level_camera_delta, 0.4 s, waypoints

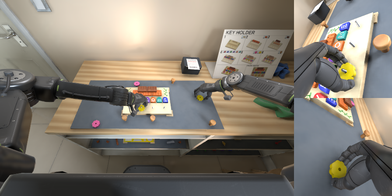R 327 544 401, 0 100 0, -87 0 50, 36, tips 13 15 105, 20 64 105, 6 64 106, -8 34 56, -18 33 50. L -32 528 318, 0 100 0, -72 0 -69, 36, tips 13 -15 105, 20 -63 105, 5 -64 105, -8 -35 47, -18 -35 42. Base. Head 0 54. Camera 566, 0 81 59, 100 0 0

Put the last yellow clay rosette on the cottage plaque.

R492492499500500500481t501523494i499488497m499489496r500500497l500500497 L501487500500501500521t500510500i500488500m500489500r500501503l500501504 B500500500
